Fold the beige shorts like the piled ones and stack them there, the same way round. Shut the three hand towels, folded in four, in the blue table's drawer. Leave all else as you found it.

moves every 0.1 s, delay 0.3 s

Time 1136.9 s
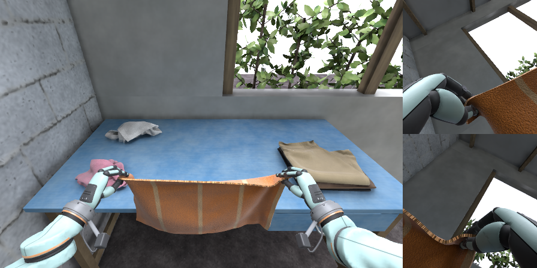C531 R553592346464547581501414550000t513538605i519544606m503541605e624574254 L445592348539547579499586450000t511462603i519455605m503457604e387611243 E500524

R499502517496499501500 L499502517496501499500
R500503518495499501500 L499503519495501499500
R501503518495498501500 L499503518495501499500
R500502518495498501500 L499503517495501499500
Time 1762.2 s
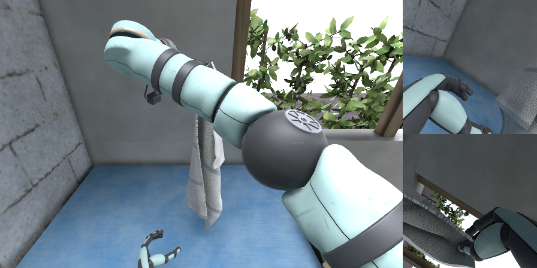C527 R503520374592531523479492597000t515532604i518543604m503538605e522528297 L475629335563527573575500434060t513497605i518424605m503424605e447631217 E500526

R503498496506504505500
R503498497506504505500
R503499497506503506500
R503499496506503506500
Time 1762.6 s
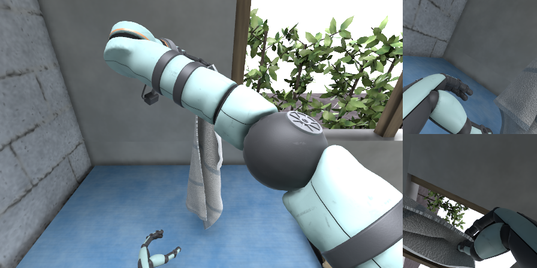C527 R504520373591537520486481597000t515532604i518543604m503538605e522529297 L475629335563527573575500434060t513497605i518424605m503424605e447631217 E500526

R503498496506504506500
R503498496506504506500
R503498496506504505500
R503498496506504505500
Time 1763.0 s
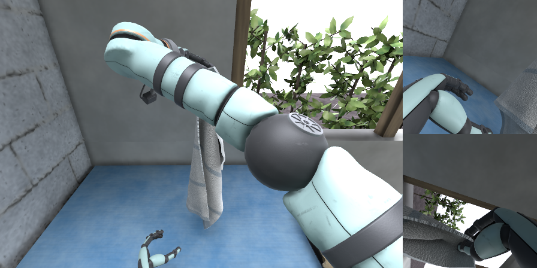C527 R504520372588542519493471595000t515532604i518543604m503538605e522529298 L475629335563527573575500434060t513497605i518424605m503424605e447631217 E500526

R503499496506504506500
R503499496506504506500
R503499496506504506500
R502499496506503506500
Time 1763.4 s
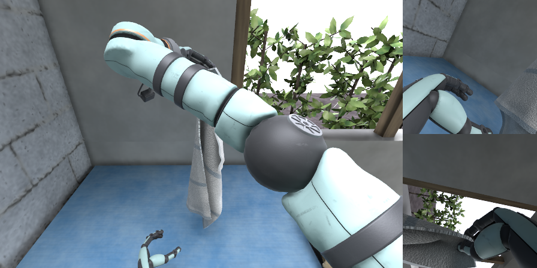C527 R505520371586548518501462592000t515532604i518543604m503538605e523530298 L475629335563527573575500434060t513497605i518424605m503424605e447631217 E500526

R503498496507503505500
R503498497506504505500
R503499497506504506500
R503499496506504506500
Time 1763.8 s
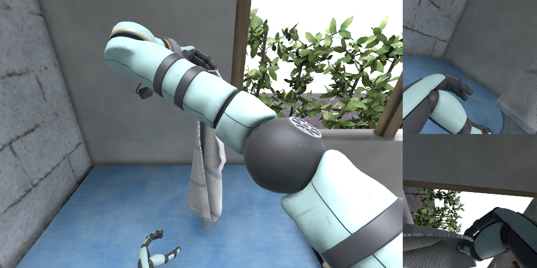C527 R506521370582554519510454588000t515532604i518543604m503538605e523531299 L475629335563527573575500434060t513497605i518424605m503424605e447631217 E500526

R503498496506504505500
R503498496506504505500
R503499496506504506500
R503499496506504506500
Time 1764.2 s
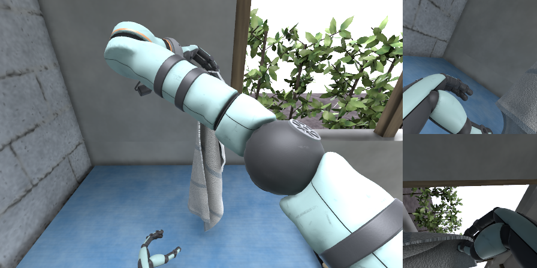C527 R506521370578559519519447583000t515532604i518543604m503538605e523532299 L475629335563527573575500434060t513497605i518424605m503424605e447631217 E500526

R503498496506503506500
R503498496506503505500
R504499496506504505500
R504499496506504506500
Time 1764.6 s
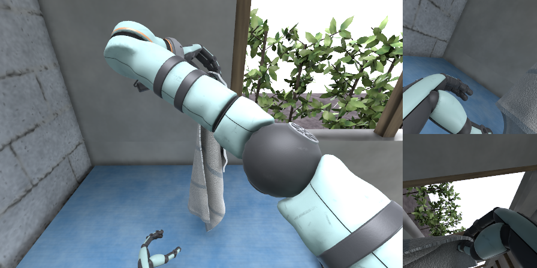C527 R507521369574564521529442576000t515532604i518543604m503538605e523533299 L475629335563527573575500434060t513497605i518424605m503424605e447631217 E500526

R503499496506504506500
R503498496506504506500
R503498496506504505500
R503499496506504505500
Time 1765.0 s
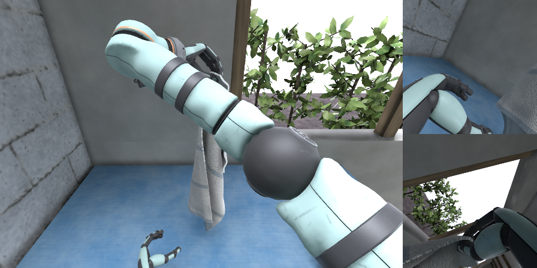C527 R508521368570567523536438570000t515532604i518543604m503538605e523535300 L475629335563527573575500434060t513497605i518424605m503424605e447631217 E500526

R503499496506504506500
R503499496507504506500
R503499496507504505500
R503499496506503505500
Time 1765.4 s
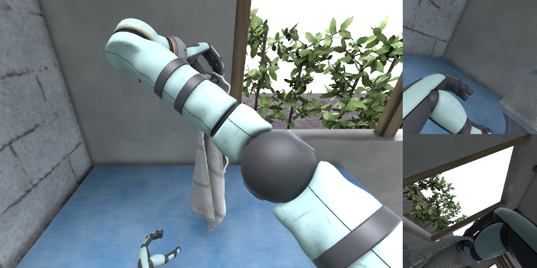C527 R509521367565571525547436560000t515532604i518543604m503538605e522536300 L475629335563527573575500434060t513497605i518424605m503424605e447631217 E500526

R502499495506503506500
R503499495506504506500
R503498496506504506500
R503499496506504505500
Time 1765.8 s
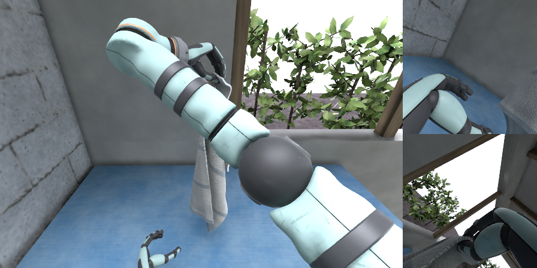C527 R509522366560574530555434551000t515532604i518543604m503538605e522539300 L475629335563527573575500434060t513497605i518424605m503424605e447631217 E500526

R502499496504503504500
R502499497503502503500
hold
hold
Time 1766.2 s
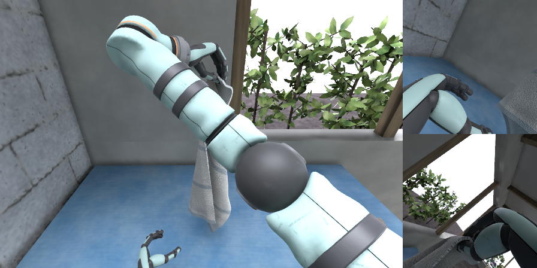C527 R510522365556576533563435542000t515532604i518543604m503538605e520541300 L475629335563527573575500434060t513497605i518424605m503424605e447631217 E500526

hold
hold
hold
hold
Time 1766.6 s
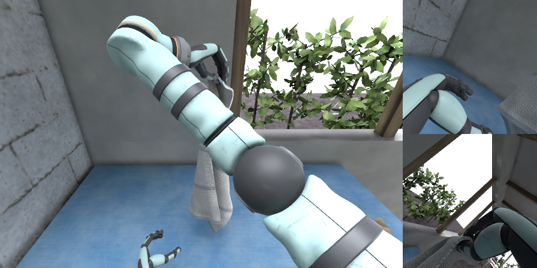C527 R510522365555577534565436540000t515532604i518543604m503538605e520541300 L475629335563527573575500434060t513497605i518424605m503424605e447631217 E500526

hold
hold
hold
hold
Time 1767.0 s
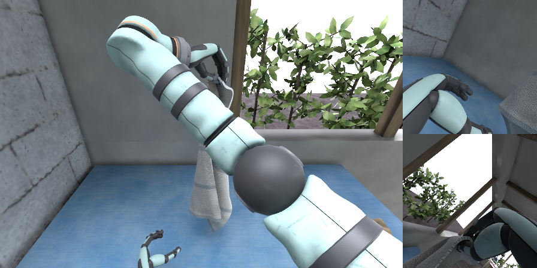C527 R510522365555577534565436540000t515532604i518543604m503538605e520541300 L475629335563527573575500434060t513497605i518424605m503424605e447631217 E500526

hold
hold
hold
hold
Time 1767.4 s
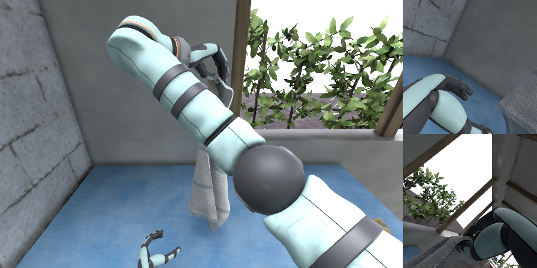C527 R510522365555577534565436540000t515532604i518543604m503538605e520541300 L475629335563527573575500434060t513497605i518424605m503424605e447631217 E500526

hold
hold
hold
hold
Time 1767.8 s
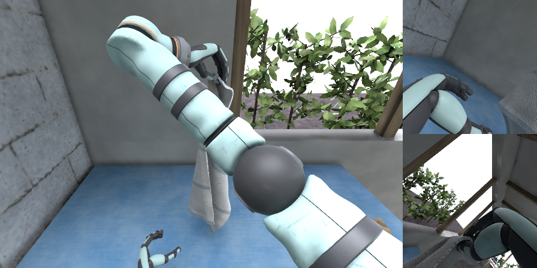C527 R510522365555577534565436540000t515532604i518543604m503538605e520541300 L475629335563527573575500434060t513497605i518424605m503424605e447631217 E500526

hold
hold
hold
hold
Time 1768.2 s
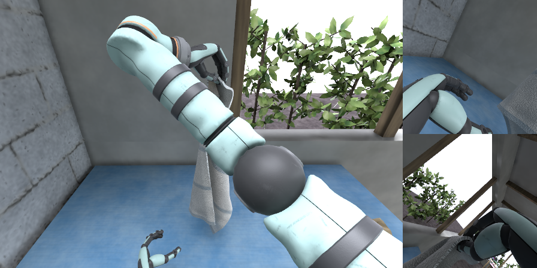C527 R510522365555577534565436540000t515532604i518543604m503538605e520541300 L475629335563527573575500434060t513497605i518424605m503424605e447631217 E500526

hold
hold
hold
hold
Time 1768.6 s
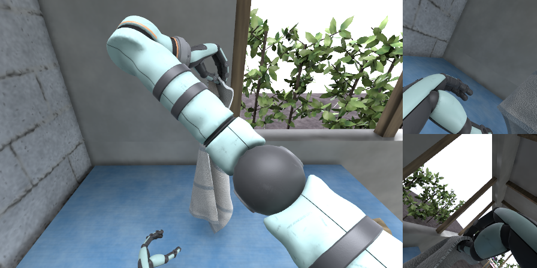C527 R510522365555577534565436540000t515532604i518543604m503538605e520541300 L475629335563527573575500434060t513497605i518424605m503424605e447631217 E500526

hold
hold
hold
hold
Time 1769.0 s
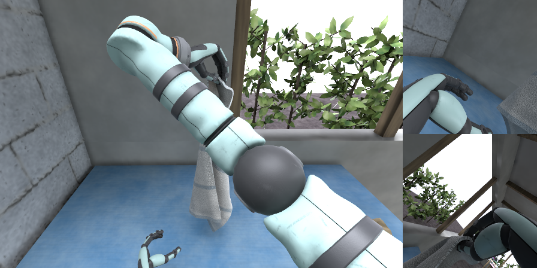C527 R510522365555577534565436540000t515532604i518543604m503538605e520541300 L475629335563527573575500434060t513497605i518424605m503424605e447631217 E500526

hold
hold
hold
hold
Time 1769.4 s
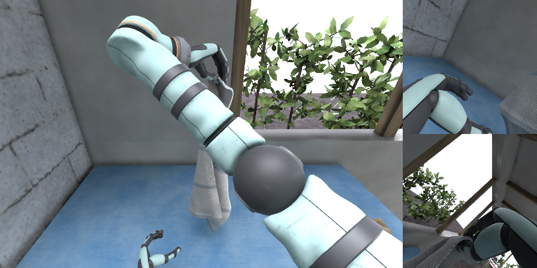C527 R510522365555577534565436540000t515532604i518543604m503538605e520541300 L475629335563527573575500434060t513497605i518424605m503424605e447631217 E500526

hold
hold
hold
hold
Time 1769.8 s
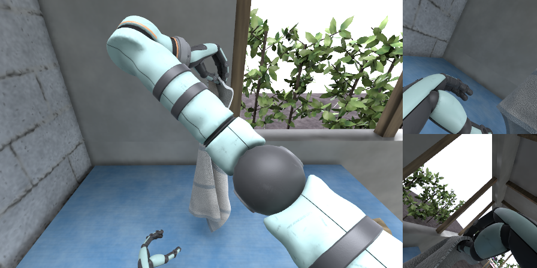C527 R510522365555577534565436540000t515532604i518543604m503538605e520541300 L475629335563527573575500434060t513497605i518424605m503424605e447631217 E500526

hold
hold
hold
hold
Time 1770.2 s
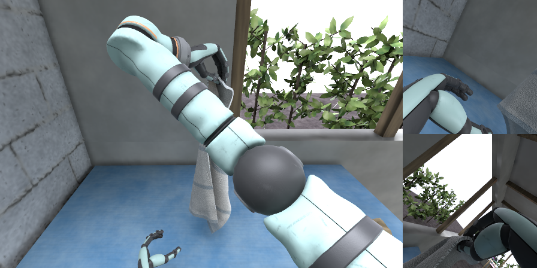C527 R510522365555577534565436540000t515532604i518543604m503538605e520541300 L475629335563527573575500434060t513497605i518424605m503424605e447631217 E500526

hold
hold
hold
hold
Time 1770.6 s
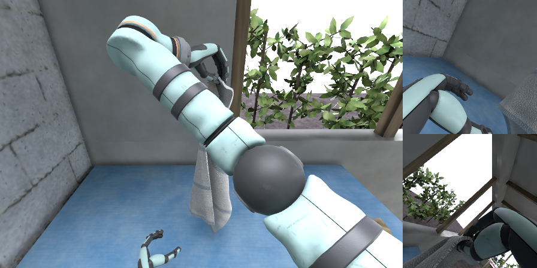C527 R510522365555577534565436540000t515532604i518543604m503538605e520541300 L475629335563527573575500434060t513497605i518424605m503424605e447631217 E500526

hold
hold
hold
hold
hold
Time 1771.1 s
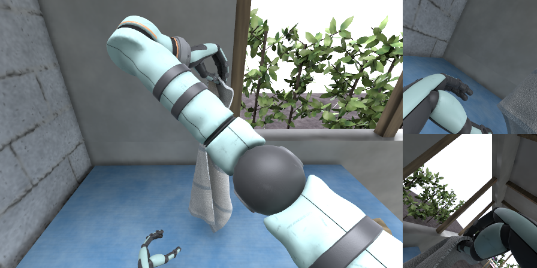C527 R510522365555577534565436540000t515532604i518543604m503538605e520541300 L475629335563527573575500434060t513497605i518424605m503424605e447631217 E500526

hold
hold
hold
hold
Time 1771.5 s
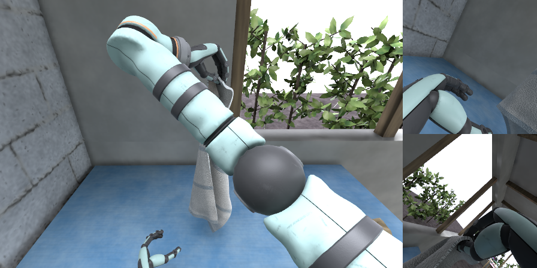C527 R510522365555577534565436540000t515532604i518543604m503538605e520541300 L475629335563527573575500434060t513497605i518424605m503424605e447631217 E500526

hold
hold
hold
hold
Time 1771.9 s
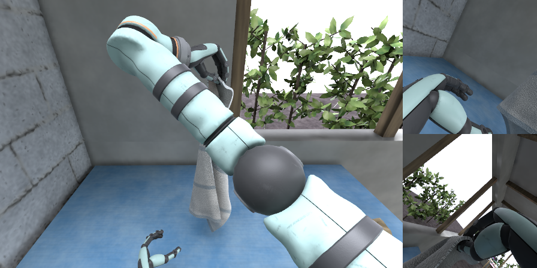C527 R510522365555577534565436540000t515532604i518543604m503538605e520541300 L475629335563527573575500434060t513497605i518424605m503424605e447631217 E500526

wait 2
R501498499499499499500 L500498499502500499500e495500501
R500498499497498498500 L498498499503501497500e490501501
R500498500496498496500 L497497499505502495500e486502501
R500498501495497495500 L497497499506502494500e485502501
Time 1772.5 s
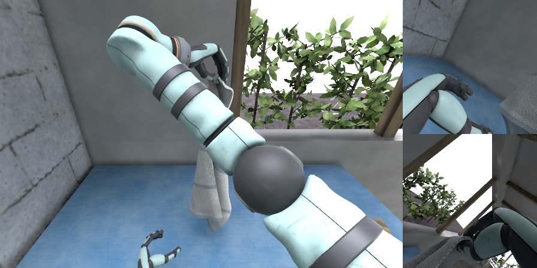C527 R510522365555577533565436541000t515532604i518543604m503538605e520541300 L475629335563527573575500434060t513497605i518424605m503424605e446631217 E500526

R499498501494496495500 L497498499506502494500t500496500i500504500m500502500
R499499500494496495500 L497498499507502494500t500501500i500501500m500501500
R500498500495496495500 L497497499507502493500t500497500i500503500m500502500
R500498500495496495500 L497497500507503493500t500501500i500499500m501500500
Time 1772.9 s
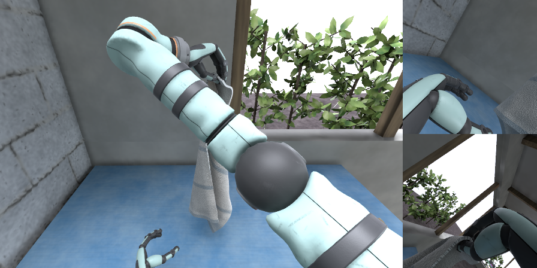C527 R510522366559575530559435548000t515532604i518543604m503538605e521539300 L474628335567516573574499432060t513497605i518424605m503424605e441632217 E500526

R500498500494496494500 L497497500507503494500
R499499501494496494500e504492501 L497498500506502494500
R499499501494496495500 L497497500506502493500
R500498500494496495500 L497497500507502493500m499500500
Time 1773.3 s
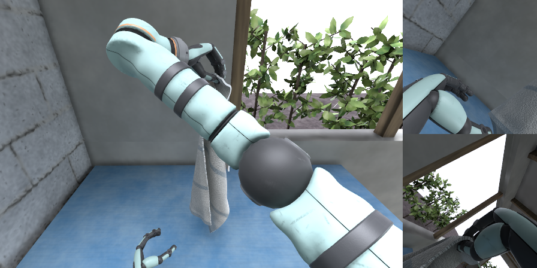C527 R509522367563573527550435557000t515532604i518543604m503538605e522538300 L472627335571502571571499429057t513495605i518426605m504426605e441632217 E500526

R499498500495496495500 L498497500507502494500t500497500i500503500m499502500
R499498500495496495500 L498498500506503494500t500501499i499500500m499500500
R500498500494496495500 L498498500506503494500t500497500i500503500m500502500
R500498501494497495500 L498497500506502494500t500501500i500499500m500499500
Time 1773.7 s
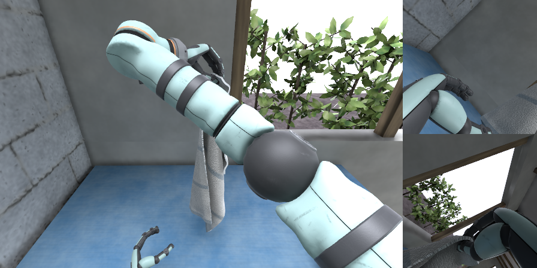C527 R508522367568569524541437566000t515532604i518543604m503538605e524536300 L470626335572487568568499427058t513496605i518426605m504425605e444632217 E500526

R500498500497498497500 L499497500504501496500e495501505
Lm500499500e486502504
Le486501503
R501499498500500500500 Le487501503
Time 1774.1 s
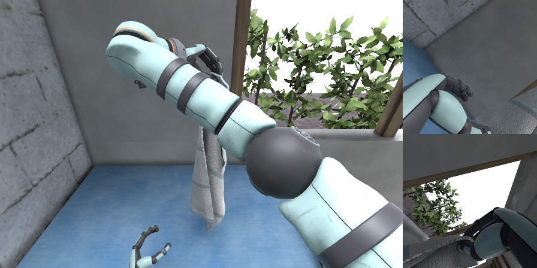C527 R508521368572566522533440573000t515532604i518543604m503538605e524534300 L469625336573475563565499424055t513495605i518427605m503426605e443632219 E500526

Le486501504
Le486501504
Le485500505
Le484499505
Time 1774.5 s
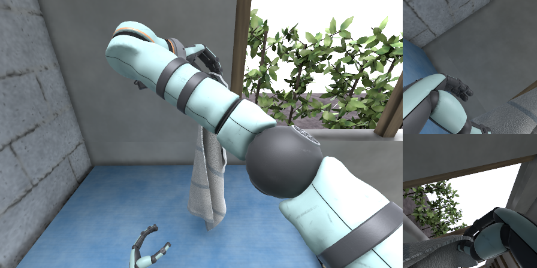C527 R508522368572566522532440573000t515532604i518543604m503538605e524534300 L469625336573474563565499424057t513495605i518426605m503426605e437633220 E500526

Le482499507
Le479499509
Le475498511
Le469496515
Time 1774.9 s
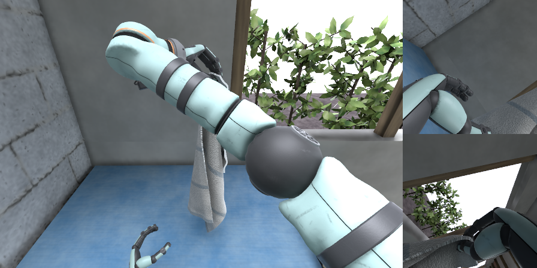C527 R508522368572566522532440573000t515532604i518543604m503538605e524534300 L469625336573474563565499424057t513495605i518426605m503426605e430632222 E500526

R501498499499499498500 L500498500502501499500i500501500m500501500e468494519
R500498499496498496500 L499498500504502496500t500493500i500505500m500503500e474494520
R500498500495497495500 L499497500505501495500t500499500i500501500m500501500
R500499500494496494500 L499496500505498496500t500501500i500499500m500499500
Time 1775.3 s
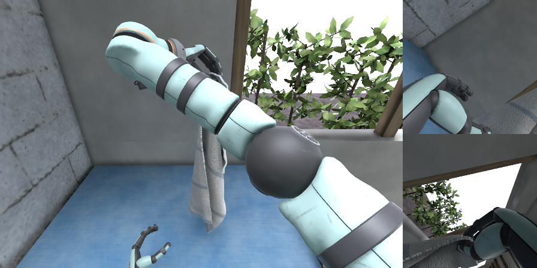C527 R508522368572565522532440573000t515532604i518543604m503538605e524534300 L469625336573474563565499424057t513495605i518426605m503426605e417631228 E500526

R500499500494495495500 L500495500504495497500i500497500
R501498500494496495500 L500495500503492498500m500499500
R501498500494496494500 L500496500502491498500
R499499500494496494500 L500495500502491498500
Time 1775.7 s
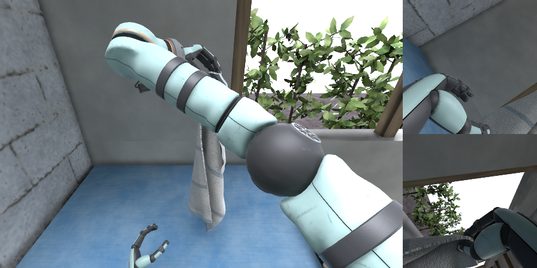C527 R507521369577561521523444580000t516532604i518544604m503538605e525533300 L469623336570465562566500425054t513494605i518427605m503427605e416630232 E500526

R499499500494496494500 L500495500503491498500
R499498500494496494500 L499495501503491499500
R500498501494496495500 L500495501502492499500
R500499501494496495500 L501495501502492498500e511501506
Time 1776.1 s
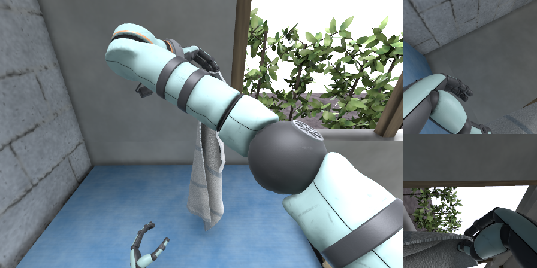C527 R506521370581556520514450586000t516532604i518544604m503538605e524532300 L467622337560461569575501434057t513495605i518426605m503426605e423632231 E500526

R500499500494496494500 L501496501502491498500e506500510
R499499500494495494500 L501497501502491499500e506500511
R499499500494495494500 L501497501502491498500e507500511
R500499500494496494500 L501497501502491498500e507500512
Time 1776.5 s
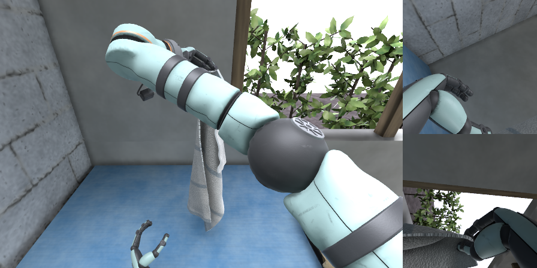C527 R506521371584550519504458591000t516533604i518544604m503538605e524531299 L467620338550457575583501445057t513495605i518426605m503426605e428633233 E500526

R500498500494496495500 L501497501501492499500e507500510
R500498500494496495500 L502498501497492501500e506500507
R500498500494497494500 L503498501494493501500e505500505
R500498500494497494500 L503498500494493501500e505500504
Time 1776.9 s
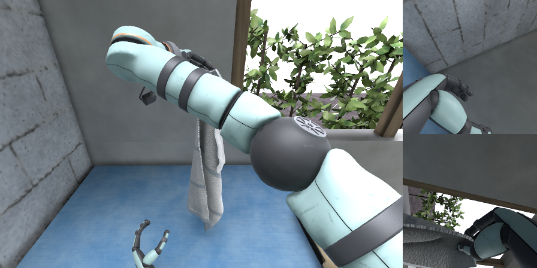C527 R505521372587545520496466594000t516533604i518544604m503538605e525531300 L466620339539454579590500455057t513495605i518426605m503426605e430633236 E500526

R499498500494496495500 L504498500494493502500e506500505
R499499500495496495500 L505499501494493502500e507500506
R500499500495496495500 L505499501494493502500e507500506
R500499500494496495500 L505499501494493502500e507499507
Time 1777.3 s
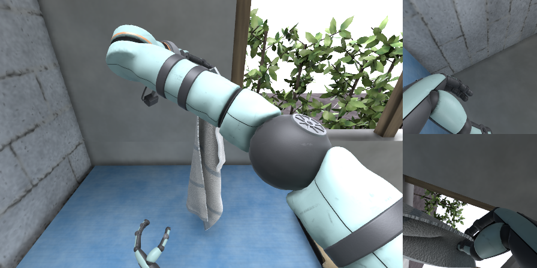C527 R504521373590538521487477596000t516533604i518544604m503538605e524530299 L467620340529461587595498467057t513495605i518426605m503426605e433633238 E500526

R500499500494496495500 L506500501494493501500e508499508
R500499500494496495500 L506501500494493501500e508499509
R500498499494497494500 L506501500494493502500e509499509
R500498499495497494500 L507500501494493502500e510498510
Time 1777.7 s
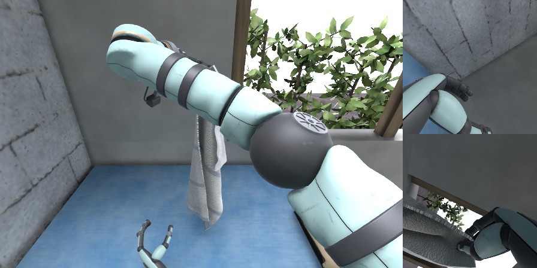C527 R504521374591533523480487597000t516533604i518544604m503538605e524529299 L468621341521470593597499478057t513495605i518426605m503426605e437632241 E500526

R500498499496497496500 L506501501494494501500e508498510
R500498499496497497500 L505500500496496501500e505498508
L503499499498498501500e503499505
L502499499499499500500
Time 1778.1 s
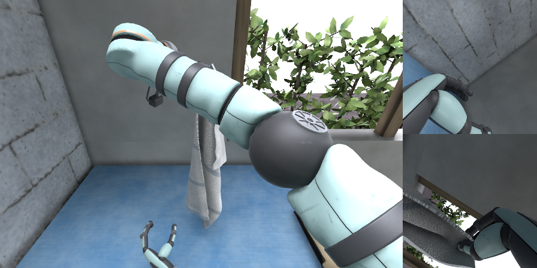C527 R503521374593527525475497597000t516533604i518544604m503538605e524529298 L471622342511479597599499489057t513495605i518426605m503426605e441632245 E500526

R501499498
L500498499
hold
hold
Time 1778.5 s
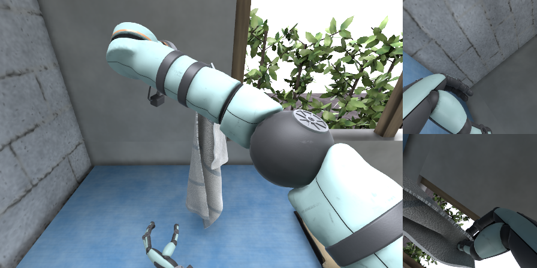C527 R503521374593526526473500596000t516533604i518544604m503538605e524529298 L472623342508482598600500492057t513495605i518426605m503426605e442632246 E500526

hold
hold
hold
hold
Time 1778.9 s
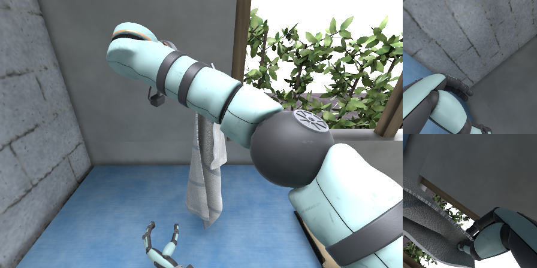C527 R503521375593526526473500596000t516533604i518544604m503538605e524529298 L471623342508482598600500492057t513495605i518426605m503426605e441632246 E500526

hold
hold
hold
hold
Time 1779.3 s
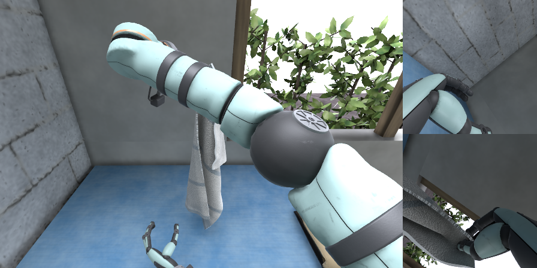C527 R503521375593526526473500596000t516533604i518544604m503538605e524529298 L471623342508482598600500492057t513495605i518426605m503426605e441632246 E500526

hold
hold
hold
hold
hold
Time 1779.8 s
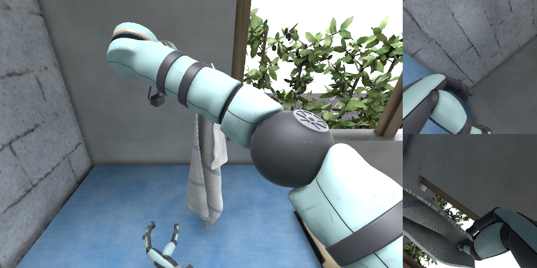C527 R503521375593526526473500596000t516533604i518544604m503538605e524529298 L471623342508482598600500492057t513495605i518426605m503426605e441632246 E500526

hold
hold
hold
hold
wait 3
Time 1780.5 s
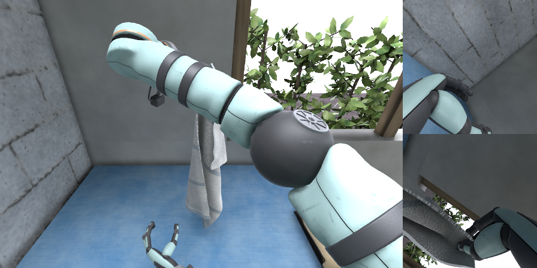C527 R503521375593526526473500596000t516533604i518544604m503538605e524529298 L471623342508482598600500492057t513495605i518426605m503426605e441632246 E500526

Le495499506
L501498499e482495521
Le473491534
Le472486540
Le476482542
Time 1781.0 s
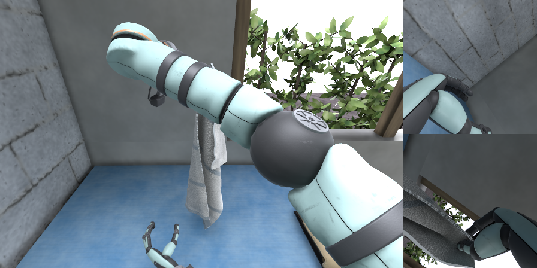C527 R503521375593526526473500596000t516533604i518544604m503538605e524529299 L472622342508482598600500492057t513495605i518426605m503426605e438631250 E500526

Le481479541
Le486477540
Le491475539
Le495475535
